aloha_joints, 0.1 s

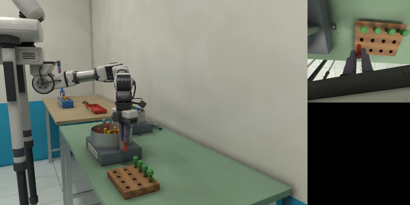R joints 10 100 95 94 81 84 53, 543 -454 976, 0 -1 -100, 42 -91 1, 13. Torso joints 688. Base. Camera 312 -1386 1290, 35 92 -17, 94 -35 1
[0.166, 1.740, 1.652, 1.635, 1.412, 1.473, 0.920, 0.11, 0.688, 0.000, 0.000, 0.000]

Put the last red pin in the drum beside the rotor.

[0.075, 1.797, 1.576, 1.696, 1.346, 1.531, 0.944, 0.00, 0.688, 0.000, 0.000, 0.000]
